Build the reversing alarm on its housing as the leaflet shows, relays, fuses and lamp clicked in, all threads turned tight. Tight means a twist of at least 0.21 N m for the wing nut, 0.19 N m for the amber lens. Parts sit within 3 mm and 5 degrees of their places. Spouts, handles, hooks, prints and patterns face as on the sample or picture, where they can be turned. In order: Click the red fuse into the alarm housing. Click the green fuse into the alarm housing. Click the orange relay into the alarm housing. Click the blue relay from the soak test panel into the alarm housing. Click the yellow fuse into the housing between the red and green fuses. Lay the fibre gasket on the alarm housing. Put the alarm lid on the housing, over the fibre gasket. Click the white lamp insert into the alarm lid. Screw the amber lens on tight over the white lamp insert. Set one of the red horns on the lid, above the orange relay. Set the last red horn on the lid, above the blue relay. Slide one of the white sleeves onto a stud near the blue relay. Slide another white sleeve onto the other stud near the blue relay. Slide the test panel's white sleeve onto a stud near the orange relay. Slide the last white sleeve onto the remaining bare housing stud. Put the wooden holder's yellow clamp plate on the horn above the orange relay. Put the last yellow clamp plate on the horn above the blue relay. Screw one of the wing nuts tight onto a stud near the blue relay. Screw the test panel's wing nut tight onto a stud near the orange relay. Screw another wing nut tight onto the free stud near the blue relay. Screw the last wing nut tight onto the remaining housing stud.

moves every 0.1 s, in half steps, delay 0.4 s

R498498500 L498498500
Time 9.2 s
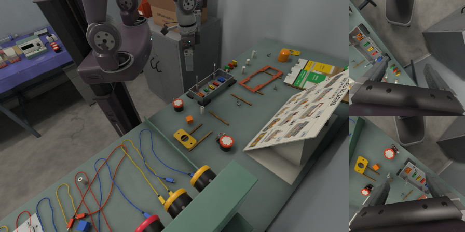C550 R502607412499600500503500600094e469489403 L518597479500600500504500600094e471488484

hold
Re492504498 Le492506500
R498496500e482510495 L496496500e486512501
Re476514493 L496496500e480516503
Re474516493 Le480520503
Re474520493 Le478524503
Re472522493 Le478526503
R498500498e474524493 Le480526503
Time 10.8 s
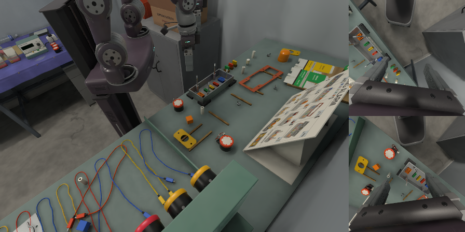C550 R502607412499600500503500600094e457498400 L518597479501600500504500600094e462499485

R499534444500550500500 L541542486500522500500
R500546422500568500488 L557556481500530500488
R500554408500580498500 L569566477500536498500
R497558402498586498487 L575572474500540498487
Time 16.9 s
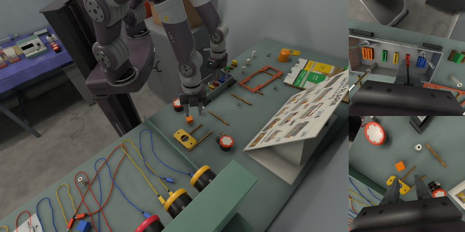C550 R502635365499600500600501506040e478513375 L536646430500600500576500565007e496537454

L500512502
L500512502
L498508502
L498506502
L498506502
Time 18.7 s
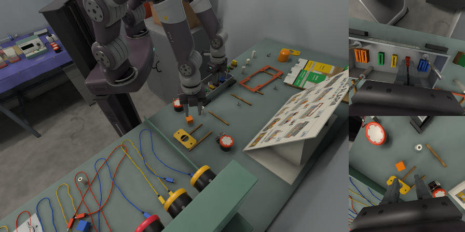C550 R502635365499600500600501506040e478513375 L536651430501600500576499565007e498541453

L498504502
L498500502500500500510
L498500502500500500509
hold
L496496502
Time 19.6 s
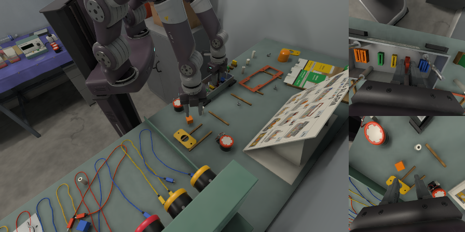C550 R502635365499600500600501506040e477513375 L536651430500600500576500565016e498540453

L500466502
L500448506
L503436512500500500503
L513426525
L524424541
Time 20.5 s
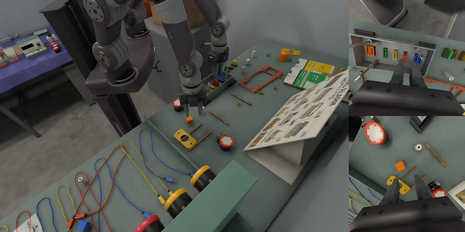C550 R502635364499600500600501506040e478513375 L539634433501600500576499565019e494528459

L543556564
L535550554500502500503
L522538539
L513524525
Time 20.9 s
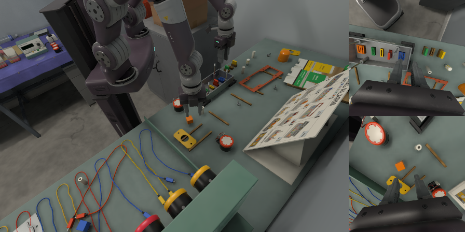C550 R502635365499600500600501506040e478513375 L549631448500600499577500564025e499531468

L507512514
hold
hold
hold
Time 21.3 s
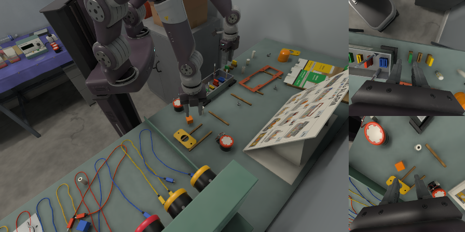C550 R502635365499600500600501506040e477513375 L556641459500600500578501563028e505538472

L498510500500498498493
L498524500500496498492
L498530502500496500500
L498532502
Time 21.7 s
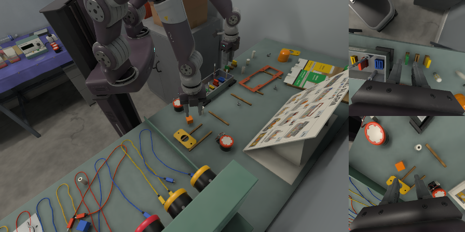C550 R502635365499600500600501506040e477513375 L556642460500600500578500563028e505539472

L498528502
L498522500
L496512500
hold
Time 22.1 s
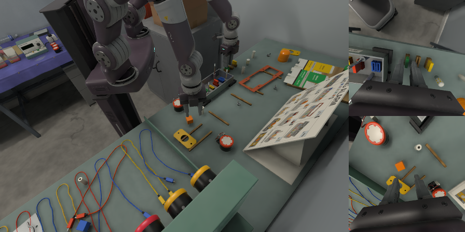C550 R502635365499600500600501506040e477513375 L556649460500600500576500565020e507543472

hold
L498498502500500500480
hold
hold
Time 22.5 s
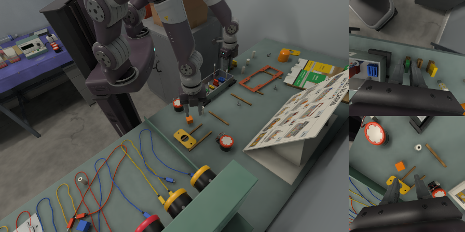C550 R502635365499600500600501506040e477513375 L556652460501600500576500565020e508545471

hold
hold
hold
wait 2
L498480502
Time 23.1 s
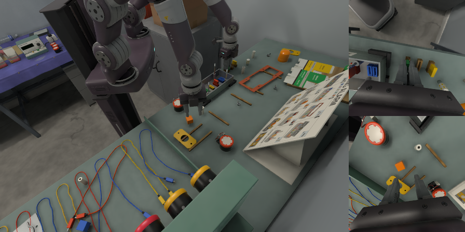C550 R502635365499600500600501506040e477513375 L556652460501600500576500565007e508545471

L496460498
L483442483
L470428465
L458422450
L447422440
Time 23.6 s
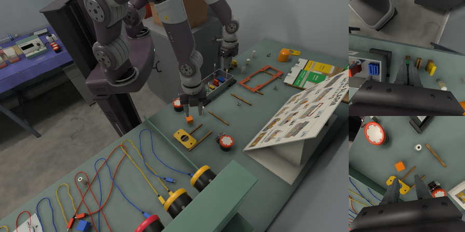C550 R502635365499600500600501506040e477513375 L556648460501600500576500565007e507542472

L443426435
L441436431
L436478425
L434522423
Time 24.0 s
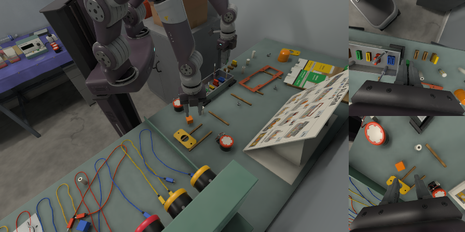C550 R502635365499600500600501506040e478513375 L548632449501600500576499565007e497529467

L439554429
L443568435
L451568444
L460560456
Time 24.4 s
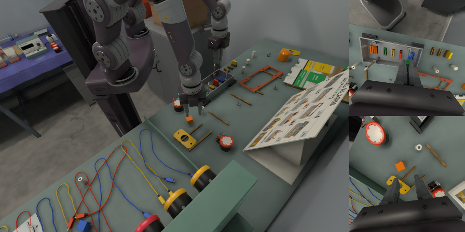C550 R502635365499600500600501506040e478513375 L535627433501600500576499565007e489523459

L473550475
L488536491
L496520498
hold
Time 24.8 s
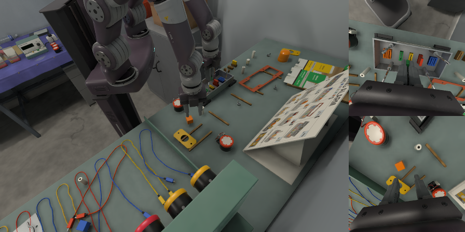C550 R502635364499600500600501506040e478513375 L524641420500600500576499565007e488531448

hold
hold
L498506502
L498514502
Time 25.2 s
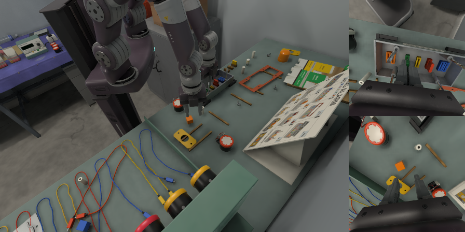C550 R502635365499600500600501506040e478513375 L523646418500600500576500565007e489535446

L498514500
L498510500
L498506502
hold
hold
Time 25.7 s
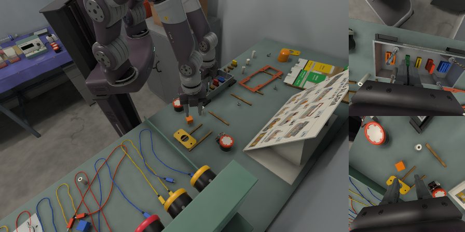C550 R502635365499600500600501506040e478513375 L523648418500600500576500565007e490536446

hold
L498508502
L498514502
L498518502
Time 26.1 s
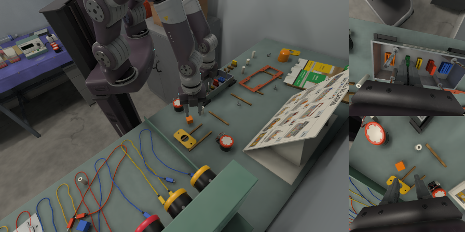C550 R502635365499600500600501506040e478513375 L523649418501600500576500565007e490537446

L498520502
L498524502
L498528502
L498522502
hold
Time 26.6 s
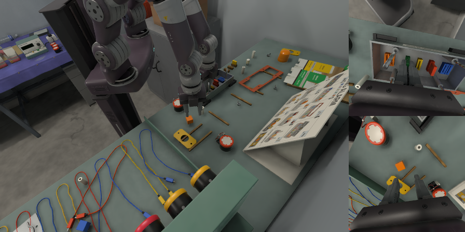C550 R502635365499600500600501506040e478513375 L523650418501600500576500565007e490538445

hold
hold
L498516502
L498510502
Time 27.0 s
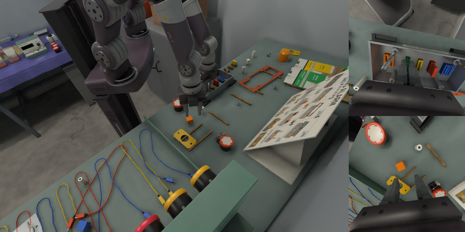C550 R502635365499600500600501506040e478513375 L523651418501600500576500565007e490539445

L498504502
L498500502500500500510
L498500502500500500509
hold
hold
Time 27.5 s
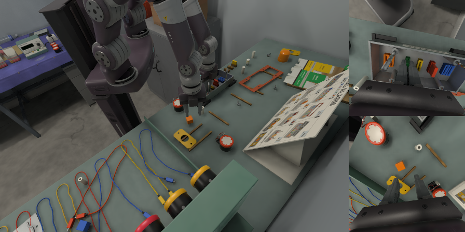C550 R502635365499600500600501506040e478513375 L523651418501600500576500565007e490538445

hold
hold
R493504512500498500500 L498480502
R487510525500492500500 L498462504
R480516541500486500500 L504446510500498500500
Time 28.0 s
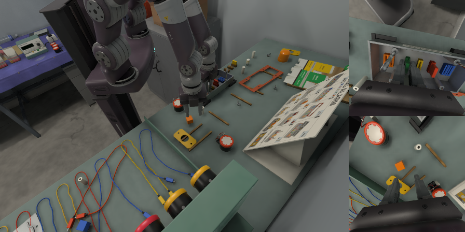C550 R502635365499600500600501506040e477513375 L523651418500600500576500565016e490538445

R474520551500484500500 L515436517500494500503
R474522553500482498500 L532432535500488500500
R476522551500482498500 L548432552500482500500
R480516541500486500500 L563440563500480500500
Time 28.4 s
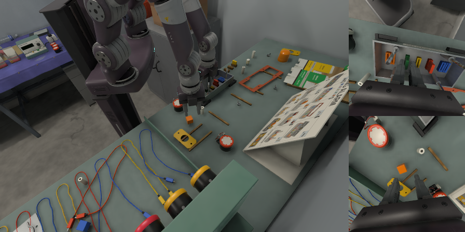C550 R500637369499600500599501512040e479514377 L524644419501600500576500565016e488533447

R487510527500492500500 L567456571502478500505
R493504512 L574484575502474500500
R496500504 L574514575502474500503
L569528569502478500500
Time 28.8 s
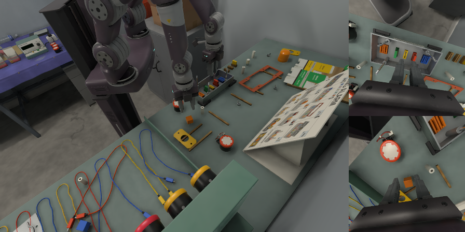C550 R495642379499600500597501524040e481516383 L534630429501600499568500574019e489526457

L559530561500480500500
L542522546500484498500
L523514529502490498500
L511508514
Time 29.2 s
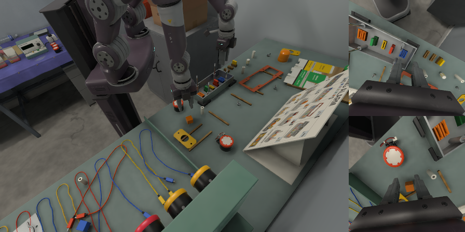C550 R494643381499600500597501526040e482517384 L550630445500600500553500585027e498531465

hold
hold
hold
R500500496500522500500
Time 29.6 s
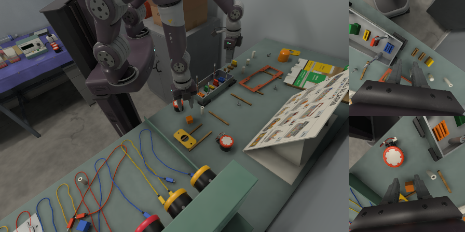C550 R494643381499600500597501526040e482516384 L556634452500600500546500589027e503535468

R502500490500548500500
R503500484500570500500
R503502480500584500500
R505502480500590500500
R505502480500592500500
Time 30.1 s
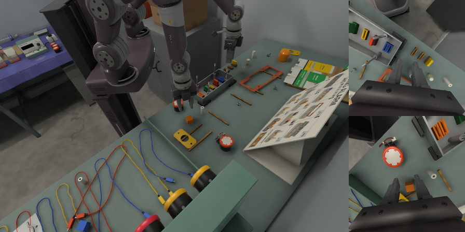C550 R494643380499600500599501514040e482517383 L557634452500600501546499589027e503536468

R503502480500594500500
R505502480498592500500
R505502482498584500500
R503506484500570498500
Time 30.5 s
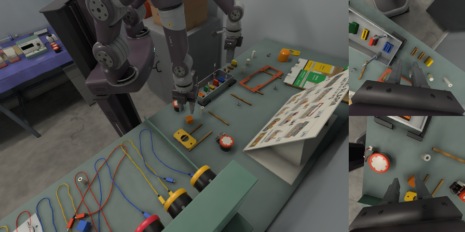C550 R496644376499600501587501452040e482518379 L557634452500600501546499589027e503536468

R500520490500544498500
R498532498498518500500
R498534502 L498498502
R498528502500500500460
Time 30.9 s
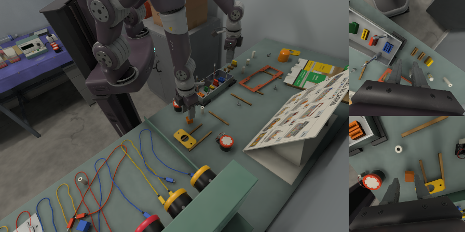C550 R497645371499600501539501408040e483519376 L557634452500600501546499589027e503536468

R500514500
hold
hold
hold
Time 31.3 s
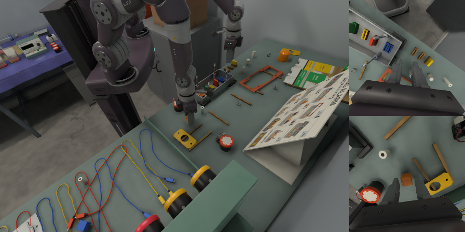C550 R497651371499600500525501403038e488525374 L557634452500600501546499589027e503535468

hold
R498486502
R498468504500494500500
R505454518500474500500
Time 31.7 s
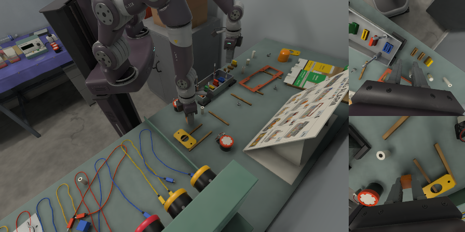C550 R497652371499600500525501403026e488526374 L556634452501600501546499589027e503536468

R512452537500450500500
R519458553500428500500
R523464565500412500500
R525466569502406500500
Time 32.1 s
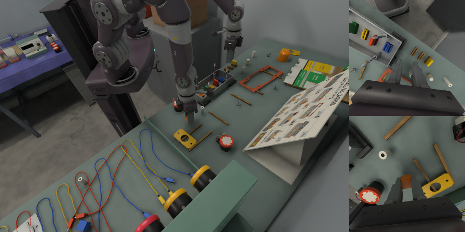C550 R498648371499600500530501405026e485520376 L557634452500600501546499589027e503535468

R525466569502406500500
R525466569502404500500
R525466569502404500500
R523466569502404502500
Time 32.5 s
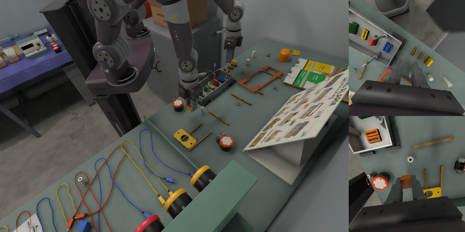C550 R502639383499600499577500436026e482514388 L557634452500600501546499589027e503536468

R525470567502406502500
R521496559502418500500
R516526549502434500500
R514556535502452500500
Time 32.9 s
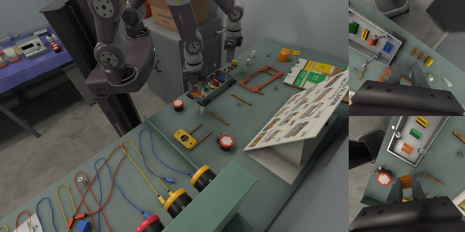C550 R508632398499600499600501503026e478511397 L557634452500600501546499589027e503535468

R507572522502470500500
R503562512500484498500
R498540504500492498500
R496520500
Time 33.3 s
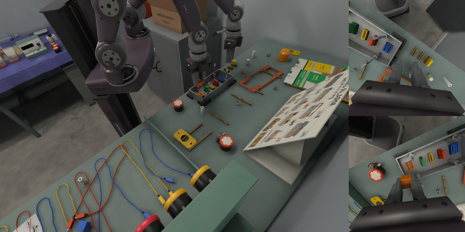C550 R512634409499600499582502557026e483516404 L557634452501600501546499589027e503535468

hold
hold
hold
R498508500502502500500
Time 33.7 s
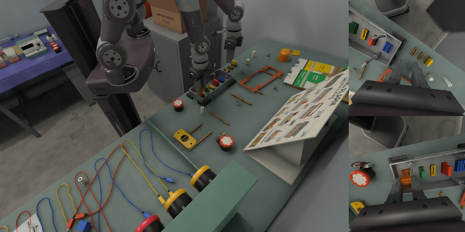C550 R513646411499600499575501566026e490523406 L557634452500600501546499589027e503535468

R498514500502502502500
R498514500
R498512500
hold
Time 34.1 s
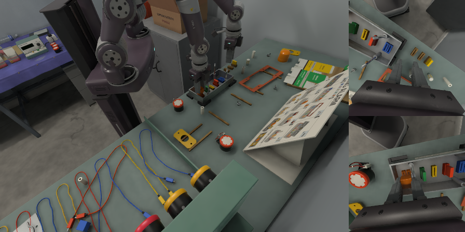C550 R513647411499600500576501565026e490523406 L557634452500600501546499589027e503535468

hold
hold
R498510500
R498516500
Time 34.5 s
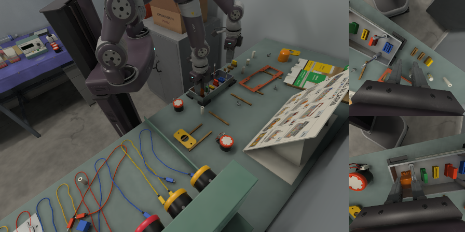C550 R513649411498600500576501565026e492525406 L556634452501600501546499589027e503535468

R498520500
R496524500
R496528500
R498530500
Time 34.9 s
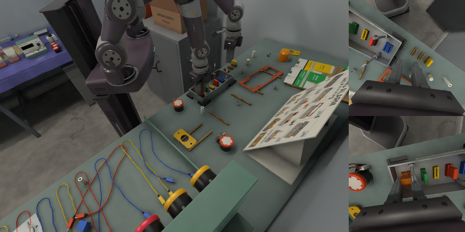C550 R513649411498600500576501565026e492526406 L556634452501600501546499589027e503536468

R498526500
R500500500500500500500
hold
hold
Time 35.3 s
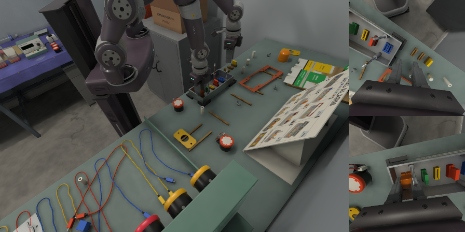C550 R513650411499600500576501565026e493527406 L556634452501600501546499589027e503536468

R498500500
hold
hold
R498506500
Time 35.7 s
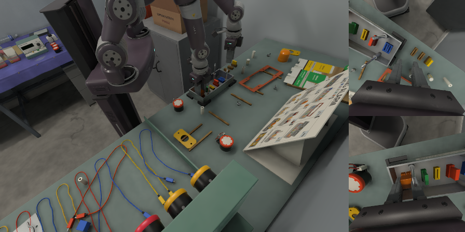C550 R513650411499600500576501565026e492527406 L557634452500600501546499589027e503536468

R498512500
R498516500
R498522500
R498524500
hold
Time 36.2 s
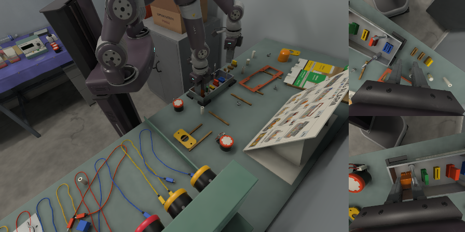C550 R513650411499600500576501565026e493527406 L556634452501600501546499589027e503535468

R502500500500500500500
hold
hold
R498500500
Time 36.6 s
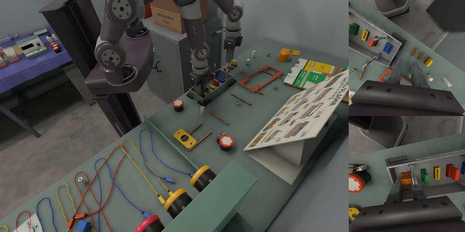C550 R513650411499600500576501565026e493527406 L556634452501600501546499589027e503536468

hold
R498500500500500500510
R498500500500500500507
hold
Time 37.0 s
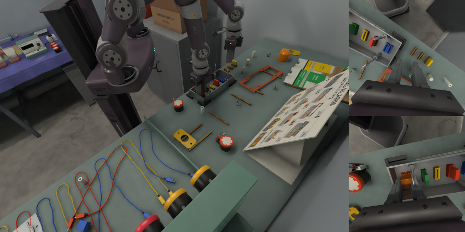C550 R514650411499600500576501565026e492527406 L557634452500600501546499589027e503536468

hold
hold
hold
R498482500
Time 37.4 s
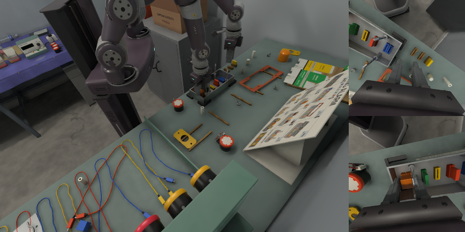C550 R514651411499600500576501565033e493527406 L557634452500600501546499589027e503535468

R498462500
R498446500
R498432500500500500506
R498422500
R498424500
